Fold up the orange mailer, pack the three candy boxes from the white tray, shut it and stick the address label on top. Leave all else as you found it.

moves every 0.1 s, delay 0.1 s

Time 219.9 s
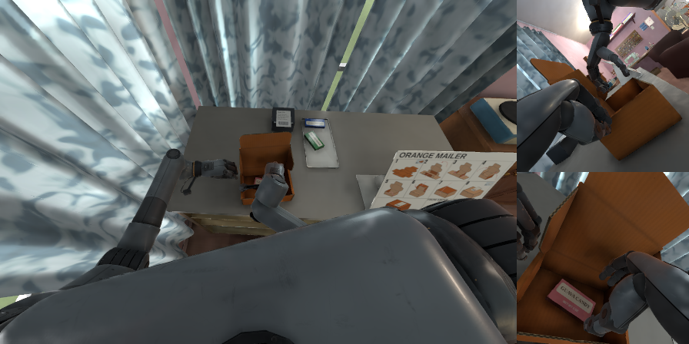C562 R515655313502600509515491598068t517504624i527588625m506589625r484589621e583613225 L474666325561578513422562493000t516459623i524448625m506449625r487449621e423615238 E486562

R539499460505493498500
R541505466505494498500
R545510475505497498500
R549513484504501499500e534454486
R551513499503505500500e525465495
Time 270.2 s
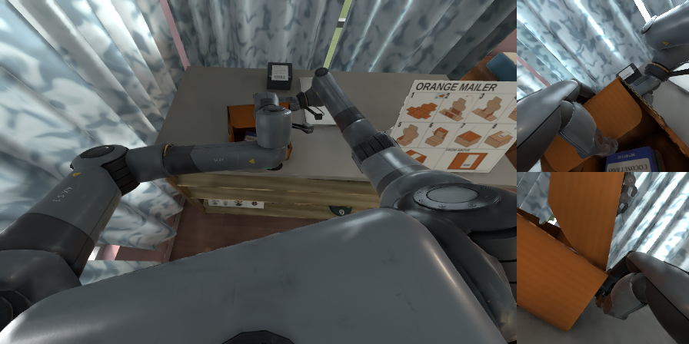C562 R511635374443580485420441491000t516541621i524552624m506551624r487551621e574591304 L508604348495591541511541409050t516485624i527418624m506418625r484418621e425579283 E486562

L501526489510500501500t501487498i499508500m500504499
Rt501500500i500499500m500499500 L501520494505500501500t501484497i499510499m500506499r500503500
L500513495498500500500t501486498i499511499m500507499
L500509495492500499500t500490498i499510499
Rt501501501i500499500 L500508494485500499500t500491499i499510500
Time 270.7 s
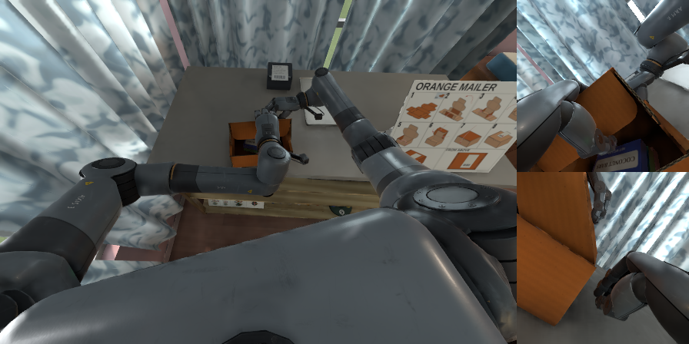C562 R511635374443580485420441491000t516540621i524552625m506551624r487551621e574591304 L508614343494584554509555417045t517479623i527418624m506418624r484418621e424585280 E486562

L501508492481500498500t500494499i499508500m500505500r500503500
Ri500498500m500499500 L501510490480500498500t500495499i499507500e501502499
L501510491482500498500t500499500i500503500m500501500r500501500e501501500
Ri500498499 L501511492485500499500t500501500i500502500
Rt501502499 L501513493487500499500t500501500i500501500m500502500
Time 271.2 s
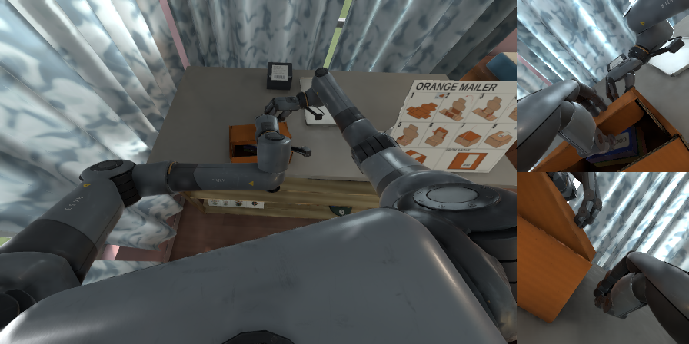C562 R511635374443580485420441491000t516540622i524552625m506551625r487551621e574591303 L509617339497595531510532406044t516479623i527420624m506418624r485421621e424586279 E486562

L500515495489500499500t501497500i500504500
L500515496491500499500t501492499i499507500m500507500r500501500
L500514498r500501500
Lt501490499r500501500
Lt501489499i499510500m500510501
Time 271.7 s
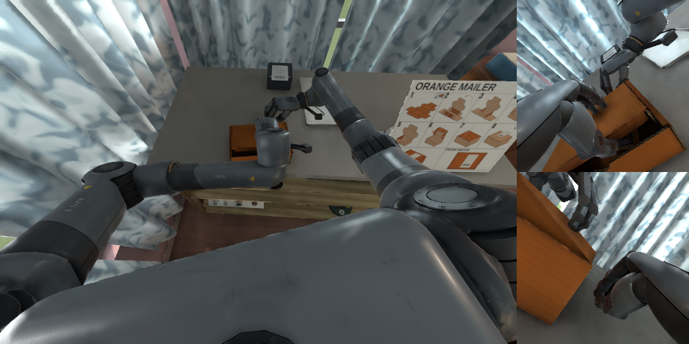C562 R511635375443581485420441491000t516541622i524552625m506551625r487551621e574591304 L509619337498597523511523403056t517486623i527414625m506412624r484418621e425587280 E486562

L500514499t501489499
L500513499t501489499
L500511499t501495500i500506500m500506501r500498500
L500508499t500508501i500498501m500499501r499492500
L500505499t500516500i501492500m500494501r499490500
L500502500t500518500i501491500m500493501r499489500
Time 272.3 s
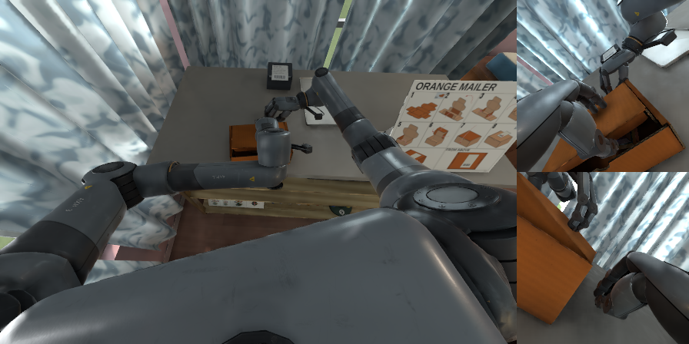C562 R511635374443580485420441491000t516541622i524552625m506551625r487551621e574591304 L509618336498598521511521403064t517491624i527411625m506409624r484411621e425587279 E486562

Rt501502500 L500499500i501491499m500493501
Ri500498499 L500497499t500512498
Ri500497499 L500495498t500510499
L500494498t500508498i500501500m500501499
Rt501502500 L500495499t500501500m500502500
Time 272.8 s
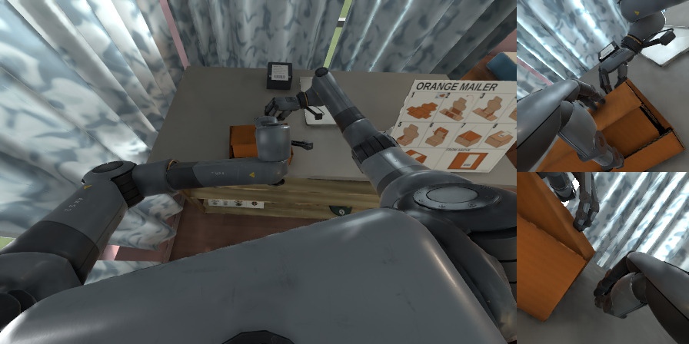C562 R511635374443580485420441492000t516541622i524552625m506551625r487551621e574591303 L509617336498598518511518402087t517506623i528402624m506402625r483405621e425586279 E486562

L500497499t500497500i500502500
L500498499t500496500m500502500
Ri500498499 Lt500496501m500501500
hold
hold
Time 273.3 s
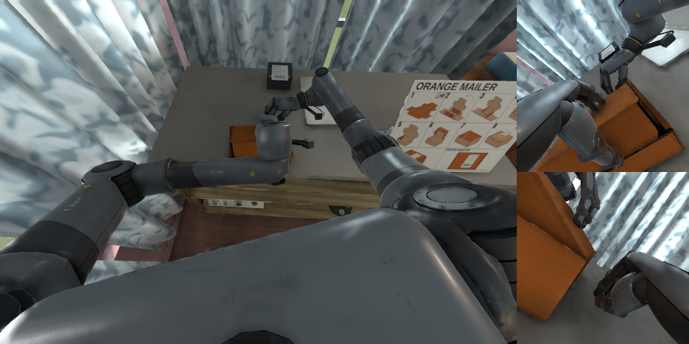C562 R511635374443580485420441492000t516541623i524552625m506551625r487551621e574591303 L509616335498598517511518402082t517502624i528404624m506404625r483405621e425586279 E486562

hold
hold
L499501500499501500500
L499502499497502500500
L499503498495502500500
L500505497494501499500i500501501
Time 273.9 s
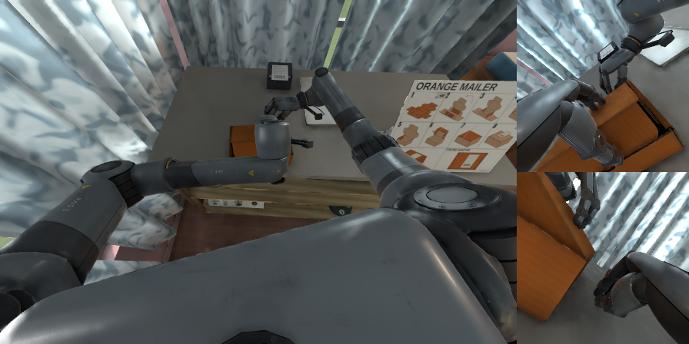C562 R511635374443580485420441491000t516541623i524552625m506551625r487551621e574591303 L509616335499599515509515402082t517502624i528404624m506403624r483405621e425586279 E486562

L500507497493500499500e500499500
L500507497492500499500
L500507498493500500500m500502500
L500508498494500500500m500503500
L500508499495500500500i500502500
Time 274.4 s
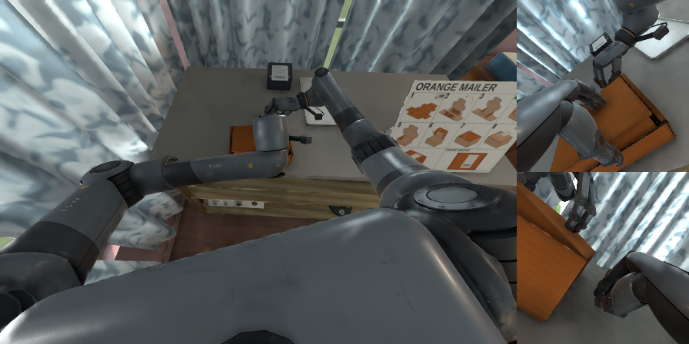C562 R511636374443580485420441491000t516541623i524552625m506551625r487551621e574591303 L509619333500600504509504400082t517502624i528404625m506402624r483405621e425586279 E486562

L500507499i500501500m500504501
L500506499498500500500m500505501
L500505499i500499500
L500504499
Lm500505501
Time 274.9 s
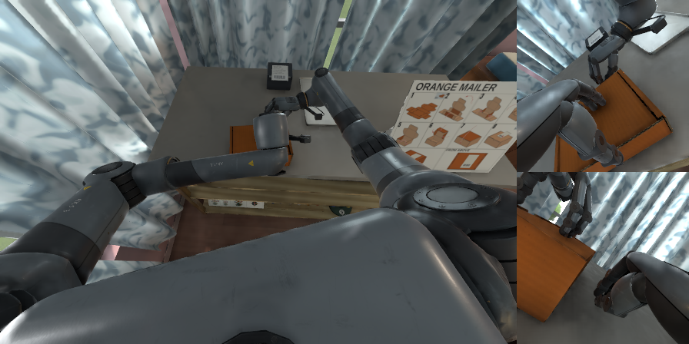C562 R511636374443580485420441491000t516541623i524552625m506551625r487551621e574591304 L509621333500600501509501400082t517502624i528405625m506403624r483405621e426587279 E486562

hold
Lm500506501
L500502499
L500493497
L500482495
L500474495m500500499
L500475496m500497500
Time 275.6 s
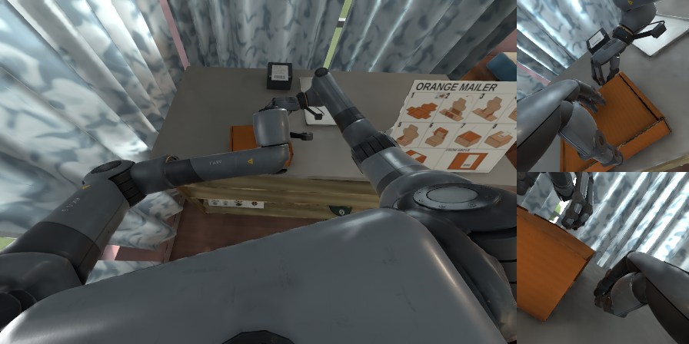C562 R511636374443580485420441492000t516541623i524552625m506551625r487551621e574591303 L509614332500600500509500400079t517502624i528405625m506408625r483405621e426586280 E486562

L500485497m500496500
L500495499m500497500
hold
hold
R501489502501504498500t500501499 L517499498504502502500
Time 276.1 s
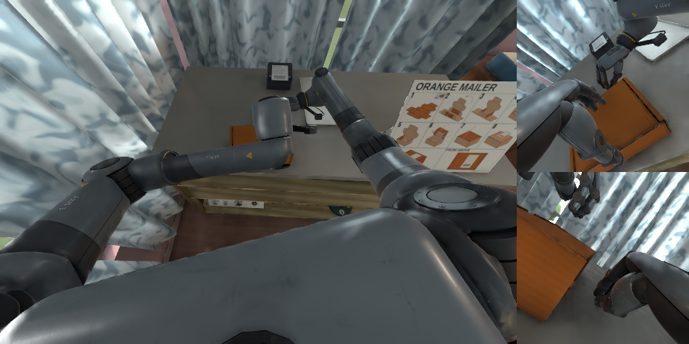C562 R511636374443580485420441492000t516541623i524552625m506551625r487551621e574591303 L509610331500600500509500400081t517502624i528405625m506404625r483405621e426585280 E486562

R502479504502509497500t500496500i500503501m500504500r500505500 L534499496509504504500e526492512
R503474503502511497500t500488501i501513502m500510501r499511500e529502484 L542498494511504505500e532490513
R503476502502511497500t500483501i501515501m500521503r499516500 L539499494510504504500e531491510
R500485501t501485501i501515499m500516500r499511499 L523499496506503502500
Rr499510500 L507500499
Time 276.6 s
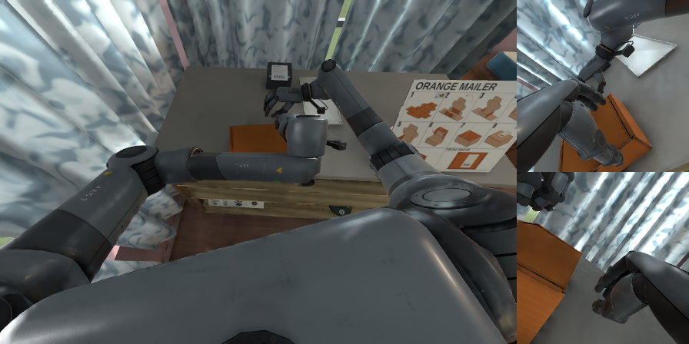C562 R512625377445584497416445503023t516527624i525565626m506568627r486565621e585592297 L526609330493599515502515401081t517502624i528405625m506404625r483405621e440581286 E486562

R498499501500501500500m500503498
Rt500499500
R501500500i500501500
hold
hold
